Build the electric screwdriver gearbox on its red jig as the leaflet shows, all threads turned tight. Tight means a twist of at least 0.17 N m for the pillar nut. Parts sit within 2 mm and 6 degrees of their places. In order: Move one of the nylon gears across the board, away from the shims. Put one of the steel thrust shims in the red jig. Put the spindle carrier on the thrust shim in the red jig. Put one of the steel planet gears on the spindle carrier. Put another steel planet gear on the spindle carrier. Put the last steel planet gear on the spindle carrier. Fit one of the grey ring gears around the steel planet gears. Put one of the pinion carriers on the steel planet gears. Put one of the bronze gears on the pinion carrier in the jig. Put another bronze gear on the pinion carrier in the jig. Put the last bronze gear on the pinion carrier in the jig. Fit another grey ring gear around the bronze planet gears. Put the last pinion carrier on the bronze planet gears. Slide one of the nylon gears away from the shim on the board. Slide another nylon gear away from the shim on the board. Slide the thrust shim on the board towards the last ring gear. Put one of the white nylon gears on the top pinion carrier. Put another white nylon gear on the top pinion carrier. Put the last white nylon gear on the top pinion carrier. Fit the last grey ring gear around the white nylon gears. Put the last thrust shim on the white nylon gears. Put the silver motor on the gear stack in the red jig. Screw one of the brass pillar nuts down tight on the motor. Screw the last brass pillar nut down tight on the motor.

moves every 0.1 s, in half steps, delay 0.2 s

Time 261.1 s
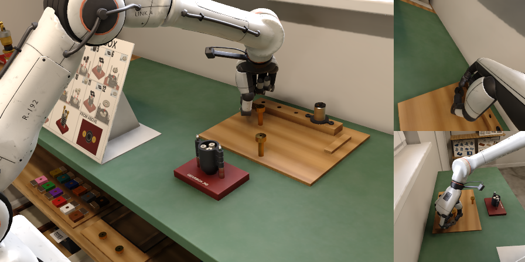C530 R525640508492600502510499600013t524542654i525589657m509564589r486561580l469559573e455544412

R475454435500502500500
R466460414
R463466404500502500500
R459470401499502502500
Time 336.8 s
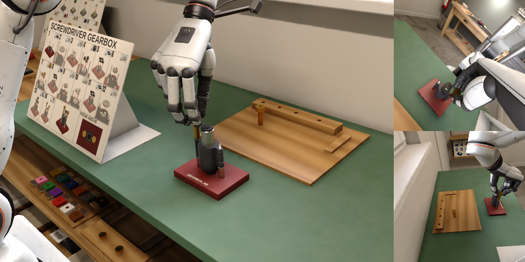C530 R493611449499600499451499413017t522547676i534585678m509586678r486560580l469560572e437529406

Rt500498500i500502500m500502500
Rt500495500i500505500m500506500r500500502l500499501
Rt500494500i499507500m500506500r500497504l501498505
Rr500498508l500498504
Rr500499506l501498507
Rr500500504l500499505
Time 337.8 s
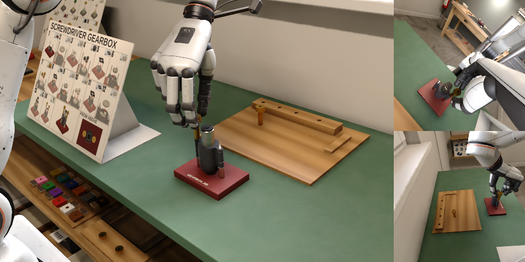C530 R493611449499600499451499413033t522540676i533594678m509594678r486557589l469557581e437529406

R498492499500474500500r500500503l500500502
R497496498500444500500l500499502
R497498498500420500500
R496496499500404500500l501499501
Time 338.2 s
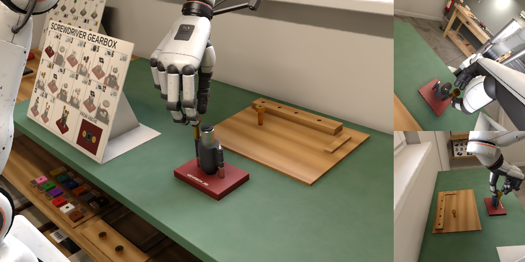C530 R493609449499600499458499409033t522540676i533594678m509594678r486557592l469557583e435529406

R497496498501400498500
R497496498501400498500
R497496498501400498500
R497496498501398498500
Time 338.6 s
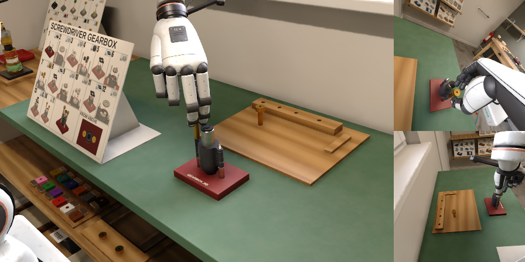C530 R493609449499600499514499401033t522540676i533594678m509594678r486557593l470555585e423522398

R497496498501398498500
R497496498501398498500
R498498496503400500500
R498498496506404499500
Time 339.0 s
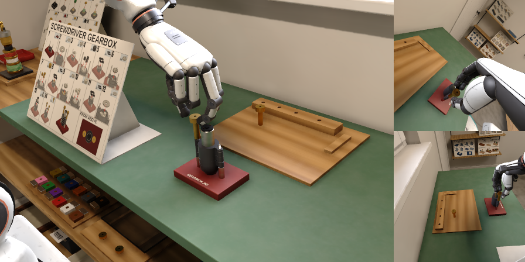C530 R493609449500600499584500446033t522540676i533594678m509594678r486557594l470555585e410516379

R498496496506418499500
R498496496504440498500
R501498496504448498500
R501498496503452500500
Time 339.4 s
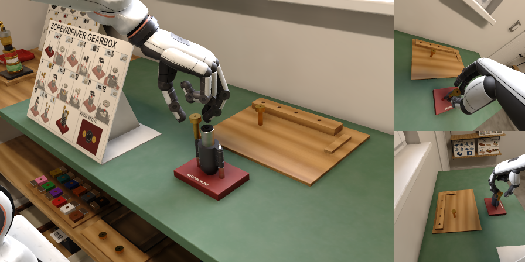C530 R492609449500600499599501513033t522540676i533594678m509594678r486557594l470555585e398516363

R502496497503456500500
R502496497503460500500
R502498497504462501500
R501500498504462501500
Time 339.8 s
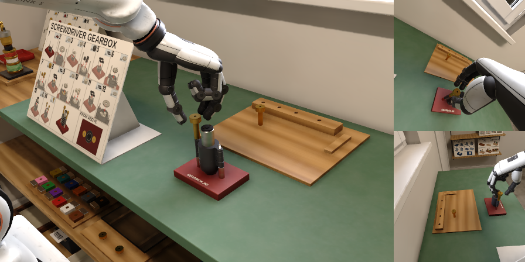C530 R492609448500600499589500545033t522540676i533594678m509594678r486557594l470555585e393517360

R501500498503460500500
R501498498502460501500
R500498497502460501500
R501498498502458501500
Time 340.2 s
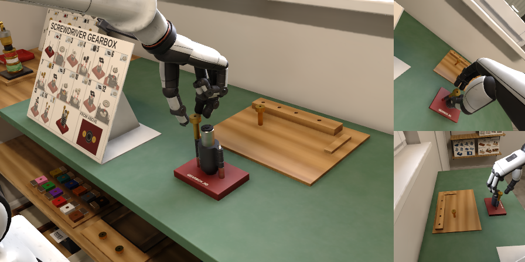C530 R492609448501600500572499569033t522540676i533594678m509594678r486557594l470555585e393517362

R501500498503452502500
R504500498503450502500
R502500497502450501500
R501502498500440503500
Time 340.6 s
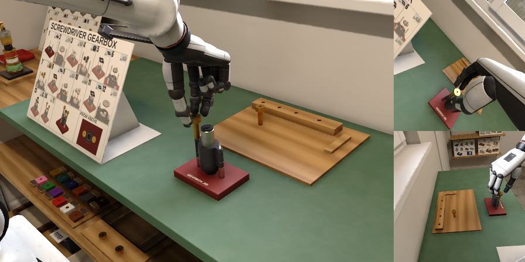C530 R492609448501600500542499591033t522540676i533594678m509594678r486557594l470555585e397516366

R503504500500430503500
R504504501500426503500
R503502500500426503500
R501502498499440504500
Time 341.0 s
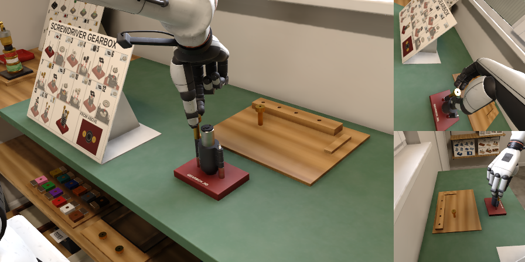C530 R492609448501600501498499600033t522540676i533594678m509594678r486557594l470555585e408516373

R501502498499468504500
R500500500499490504500
hold
hold
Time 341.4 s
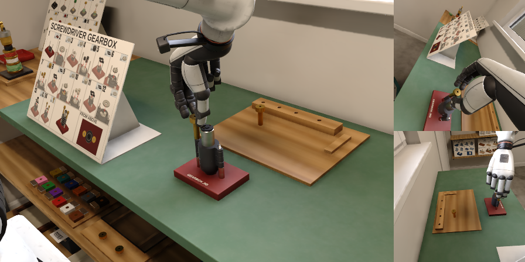C530 R493610448501600501457499590033t522540676i533594678m509594678r486557594l470555585e421517379

R500500497
R500502497t500501500i500497500m500496499
R498502499t500504500i500495500m500494499
Ri500495500m500494500
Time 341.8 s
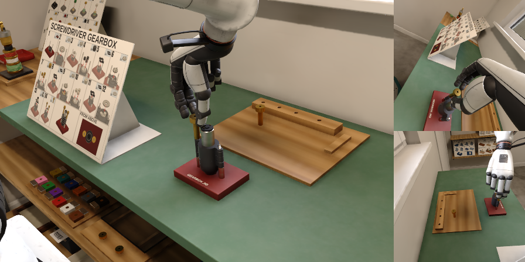C530 R493610448499600501457499590033t522540676i533594678m509594678r486557594l470555585e422518379

Ri500495500m500495500
Rt499503500i500495500m500495500
Ri500495500m500499500
Rt500503501i500495500
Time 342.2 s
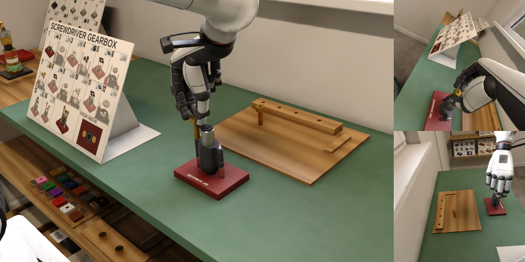C530 R493610448499600501457499590023t522543676i533588678m509588678r486557594l470555585e422518379

Rt500503501i500499500
Rt500505500
Rt500503499i500496499m500498499
Rt501507498i499493498m499495498r500500498l500500498
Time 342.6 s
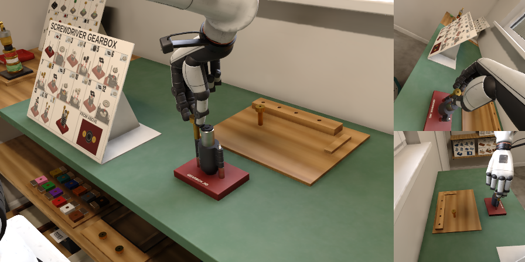C530 R493610448499600501457499590018t521546677i534584679m509587678r486557594l470555585e422518379

Rt501508497i499492498m499494498r500500496l501500496
R500500497500504500500r500500496
R500498497500530500500i499494498r500500496l501501496
R500498497498558499500t501509498r500500496l501501496
R497498498500572497500t501510497i498493498m500495498r500500496
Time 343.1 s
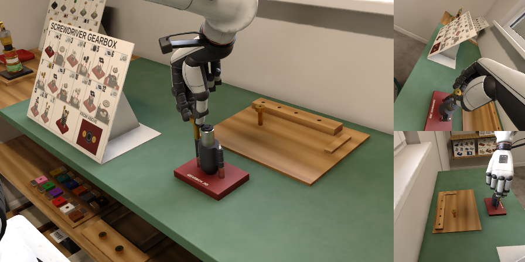C530 R493611448499600501458499591016t521547676i534583678m508586678r486557590l470555582e422518379

R497498498500576497500t502511497m500494498r500501496l500501497
R497498498500574497500t502512497r500501496l500501497
R498498499501566496500r499501496l500501497
R498498496501558496500i499492497m500494497r499501497l500501497
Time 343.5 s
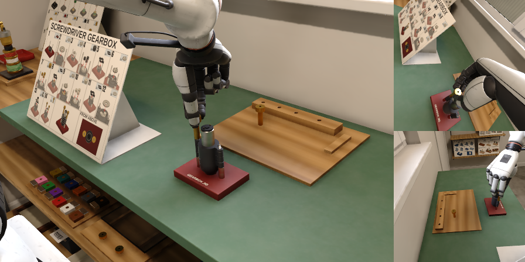C530 R492611448498600500513500599015t521548676i534583679m509586678r486557585l470557577e408516373

R498498496500552497500
R498498499500548497500r500502498l500501498
R498498499500544497500
R498498499500540497500
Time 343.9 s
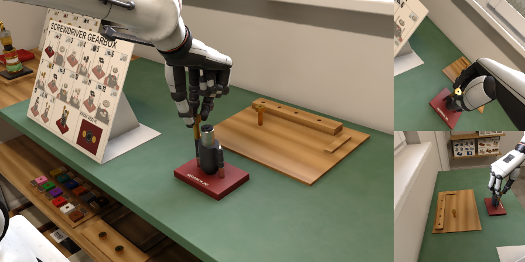C530 R492611448499600501553500585015t521549676i535583678m509586678r486558581l469558573e397516366

R498498499500540497500r499502499
R498498499498538499500
R500498500498538499500
R500500500498540499500
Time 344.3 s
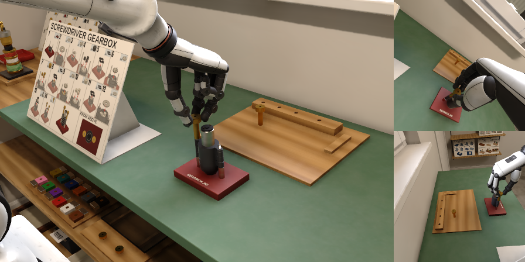C530 R492611448500600501576499565015t521548676i535583678m509586678r486560580l469559572e393517362

R498498499498542499500
R498498499498546499500
R500500500498550499500
R500498500498556499500
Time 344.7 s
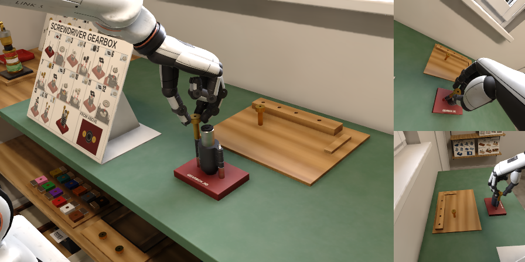C530 R492611448500600501592499538015t521548676i535583678m509586678r485561579l469559572e394517360

R500498500497572500500
R500498500497588500500
R500498503496598499500
R502498501496600502500
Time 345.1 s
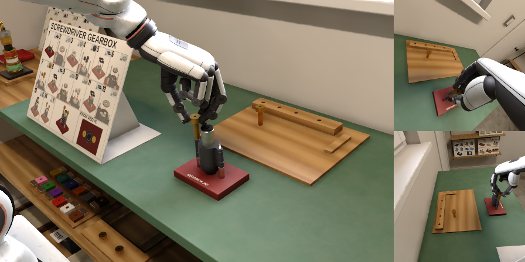C530 R492610449501600502599500489015t521548676i535583678m509586678r485561579l469559572e400516364

R502498501496600502500
R502500501496602502500
R503500500498602503500
R501500498499600504500
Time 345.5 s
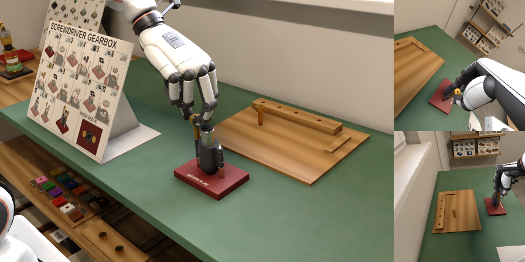C530 R493610449502600500565499424015t521548677i535583678m509585677r485561579l469559572e413517384

R501500498498600503500
R501500498498598503500
R501500498500590503500
R501500498503576502500
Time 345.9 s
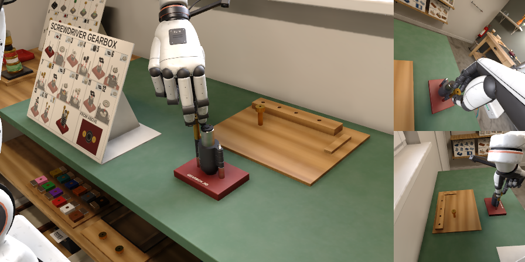C530 R493610449501600498495499400015t521548677i535583678m509585677r485561579l469559572e427524401

R501500498502546504500
R500500497500516503500
Rt503510497m500496499
Rt503509497i498493498
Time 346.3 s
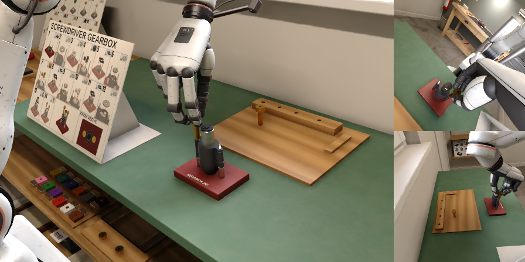C530 R493611449500600499451499413015t520548677i535583678m509586677r485561579l469559572e436529406

Rt502507498i498495498m500497499
Rt501503499i499498499m500499499
Rt499500500i501500500m500501500
Rt500499500i501501500m500501500
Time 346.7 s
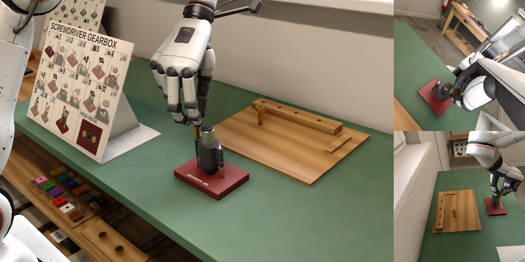C530 R493611449500600499451499413016t521547676i534583678m509585678r485561579l469559572e437529406

Rt500498500i500502500m500502500
Rt500498500i500503500m500502500
Rt500495500i500506500m500505500r500499501l500499501
Rt500494500i500510500m500507500r500498506l501498505
Rt501495500i499508500m500504500r500498505l501498504
Rt501498500i499503500m500502500r500498509l501498508
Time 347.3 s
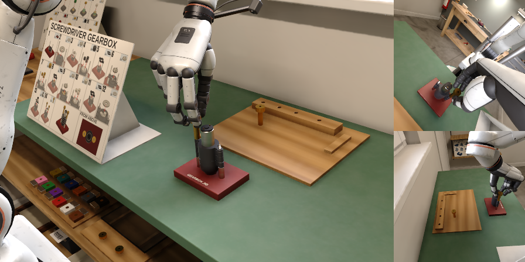C530 R493611449499600499451499413023t520544677i535587678m509589678r485561580l469559572e437529406

Rl500499505
R498496499r500499506l500500504
R498492499l501500502
R500490497r500500503l501500502
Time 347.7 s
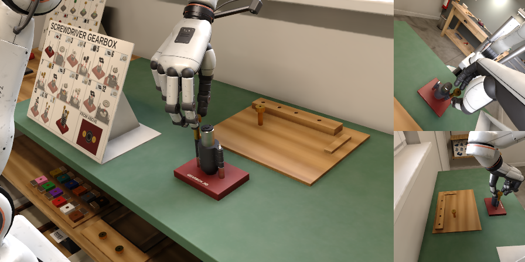C530 R493611449499600499451499413033t521539676i534594678m509594678r486558588l469556580e437529406

R500490497500496500500l501500502
R500494497500474500500l501500502
R498496499502444501500
R496498499502420501500
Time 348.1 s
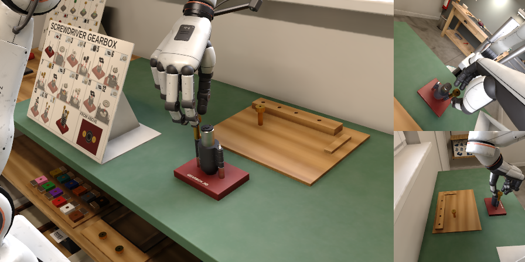C530 R493609449499600499452499412033t521539676i534594678m509594678r486557593l470556583e436529406

R496496499501404498500
R497496498501400498500
R497496498501400498500
R497496498501400498500
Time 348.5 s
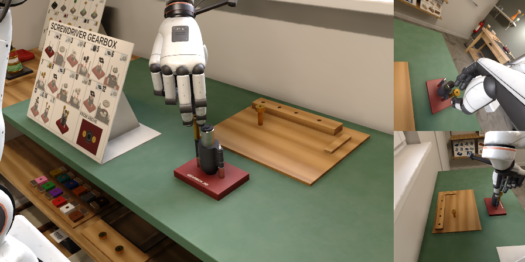C530 R493609449499600499505499400033t521539676i534594678m509594678r486557594l470556584e427524401

R496496499501400498500
R497496498501398498500
R497496498502398497500
R496496495504402498500
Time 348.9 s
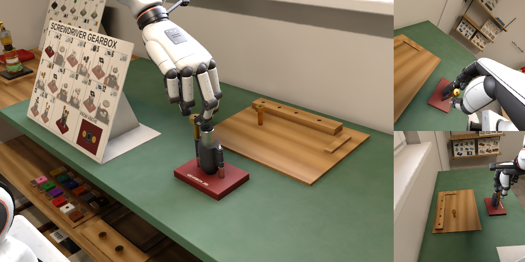C530 R493609449499600499572500430033t521539676i534594678m509594678r486557594l470556584e413517385

R496498495503402500500
R499498494504420498500
R501496496504440498500
R501496496504450498500
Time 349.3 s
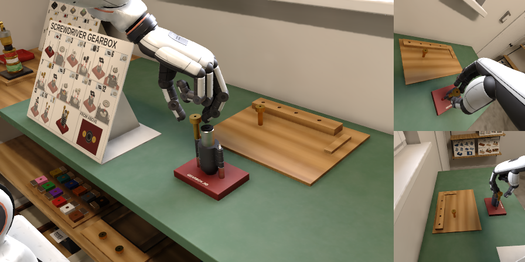C530 R492609449499600498600501499033t521539676i534594678m509594678r486557594l470556584e401516365

R501498498504452501500
R502498497504456501500
R502496497503460500500
R501498496503462500500
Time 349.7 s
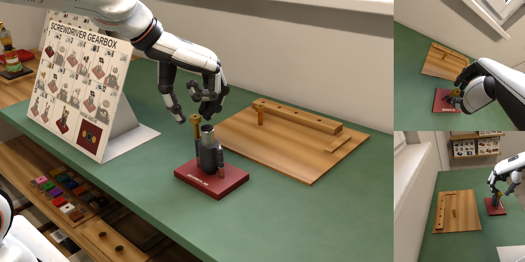C530 R492609448500600499591500541033t521539676i534594678m509594678r486557594l470556584e394517360

R500500497503460500500
R501500498502462501500
R501498498502462501500
R501498498503460502500
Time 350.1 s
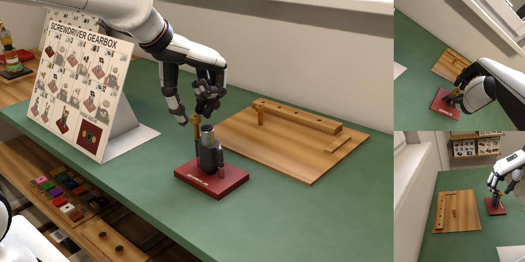C530 R492609448501600500577500564033t521539676i534594678m509594678r486557594l470556584e392517361

R502498497503458502500
R502500497502454501500
R501500498502450501500
R501500498503450502500
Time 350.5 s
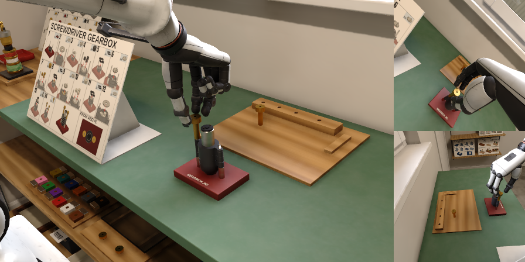C530 R492609448501600500551500586033t521539676i534594678m509594678r486557594l470556584e395516365

R503502500502442504500
R503502500500432503500
R503504500500426503500
R501504498500428503500
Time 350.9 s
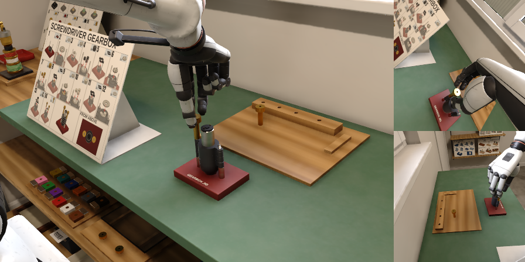C530 R492609448501600501513499599033t521539676i534594678m509594678r486557594l470556584e404516371

R501502498499438504500
R501500498499464504500
R500500500
hold
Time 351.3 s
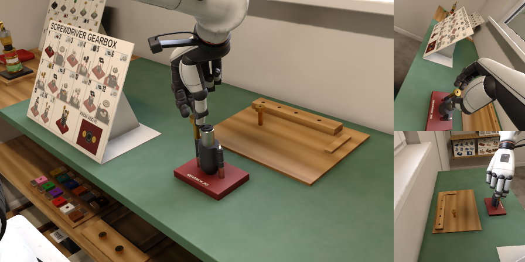C530 R493610448501600502461499592033t521539676i534594678m509594678r486557594l470556584e420517378

hold
hold
R500502497
R500504497t500503500i500497500m500498500
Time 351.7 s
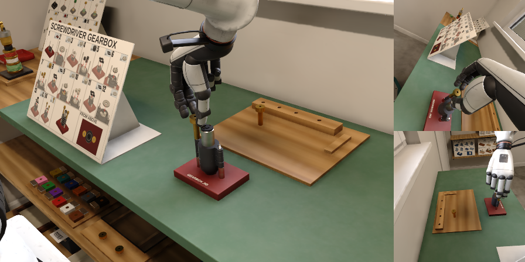C530 R493610448499600501457499590033t521539676i534594678m509594678r486557594l470556584e422518379

Rt500505500i500495500m500496500
Ri500495500m500496500
Rt500504500i500495500m500496500
Rt500504500i500495500m500496500
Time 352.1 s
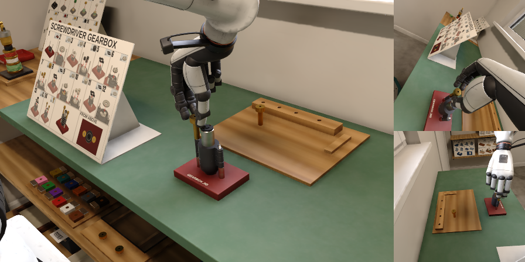C530 R493611448499600501457499590026t521543677i534590678m509591678r486557594l470556584e422518379

Rt500504500i500495500m500496500
Rt500504500i500494500m500501500
Rt500500499i499499500m500499500
Rt500504499i499498499m500497499r500500499l500500499
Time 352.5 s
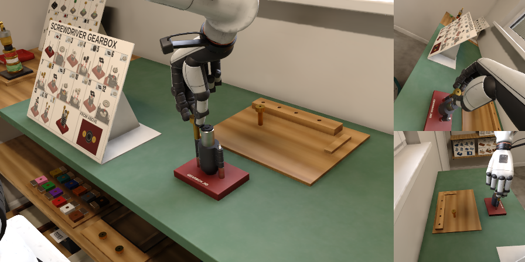C530 R493610448499600501457499590018t522547677i534585678m509588678r486557594l470556584e422518379

Rt501508498i499496498m500494498r500500496l500500496
R500498500500504500500t500507498m500496498l501500496
R498498499498530499500t500507498m500496498r500500496l501501496
R498498499498558499500r500500496l501501496
R497498498501572498500t501508498r500501496
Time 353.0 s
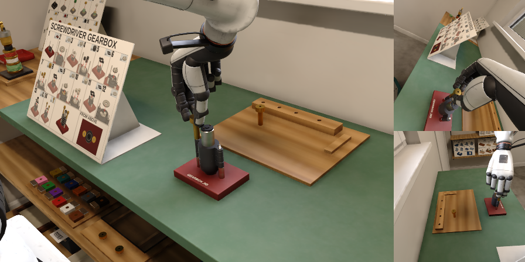C530 R493611448499600501458499591016t522548676i534584678m509587678r486557591l470556582e422518379

R498498499501576498500t502509498i499496499m500495499r500501496l500501497
R498498499500574497500t502510497i499495498m500495498r500501496l500501497
R498498499501566496500t502510497m500494498r500501496l500501497
R498498499501558496500r500501496l500501497
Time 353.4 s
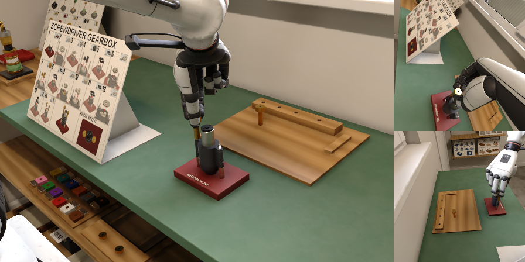C530 R492611448498600501506500600016t521548676i534584678m509587678r486558586l470557577e408516373

R498498499500552497500
R500498500500546497500r499502498l500501498
R500498500500542497500
R500498500498540496500
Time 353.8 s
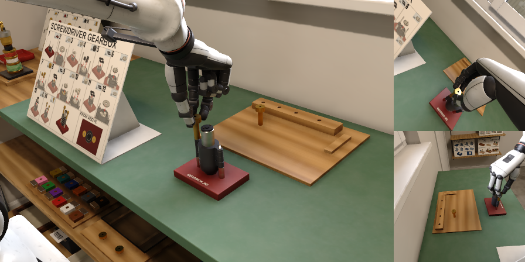C530 R492611448499600501549500587015t521549676i534584678m509587678r486559581l469559573e396516366

R500498500497538498500
R500498500498538499500
R501498498500540500500
R501498498500542500500
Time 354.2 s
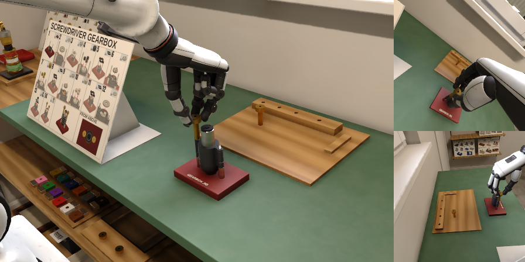C530 R492611448500600500574500568015t522549676i534584678m509587678r486560580l469559572e393517362

R500498500498544499500
R500498500498546499500
R500498500498552499500
R500498500498558499500
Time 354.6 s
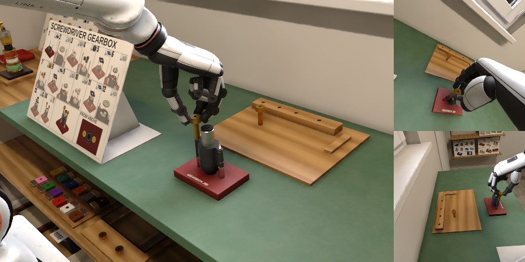C530 R492611448500600501591500542015t522549676i534584678m509587678r486560580l469559572e394517360

R502498501498576499500
R502498501497588500500
R503498500497596500500
R503498500497602500500
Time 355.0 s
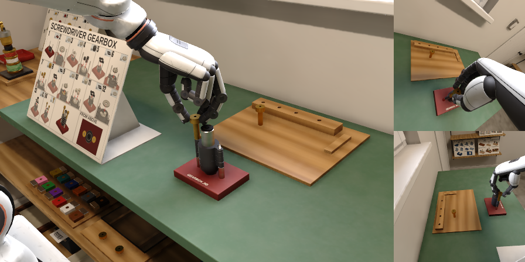C530 R492611449501600501600499496015t522549676i535584678m509587678r486560580l469559572e400516365

R503498500496602502500
R503500500498600503500
R501500498498602503500
R502500497498604503500
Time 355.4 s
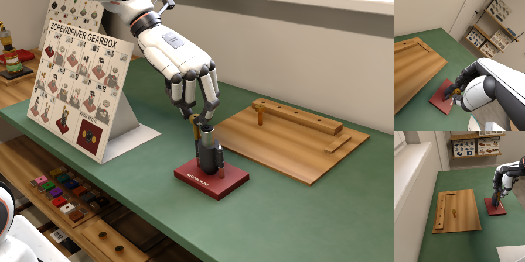C530 R492610449502600501571499430015t522548676i534583678m509586677r486560580l469559572e413517384

R502500497499602504500
R502500497499600504500
R502500497499588504500
R501502498500574503500
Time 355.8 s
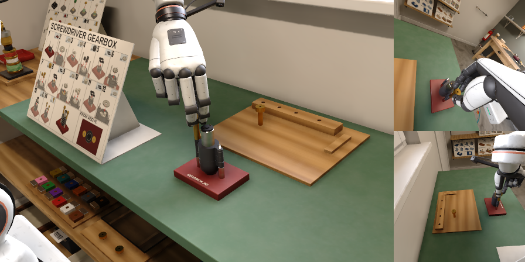C530 R493610449502600499502499400015t522548676i534583677m509586677r486560580l469559572e427524402

R500500497503540502500
R500500497503514502500
hold
Rt502507499i499497500m500497499r500501499
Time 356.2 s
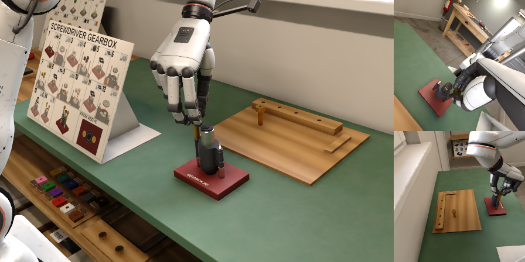C530 R493611449501600498453498412015t521548676i534583677m509586677r486560580l469559572e436529406

Rt501505499i499498500m500498499
Rt500502500i500499500m500499500
Rt500500499i500500499m500501500r500499500
Rt500499500i500501500
Rt500498500i500502500m500502500
Rt500498500i500503500m500502500
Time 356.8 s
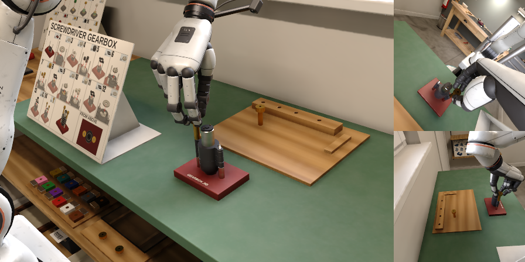C530 R493611449500600499451499413017t521547676i535584678m509587678r486560580l469559572e437529406

Rt500494500i500507500m500506500r500500502l500499502
Ri499508500r500499505l501496504
Ri499505500l500499506
Rt500498500r500498509l502497506
Rl501499507
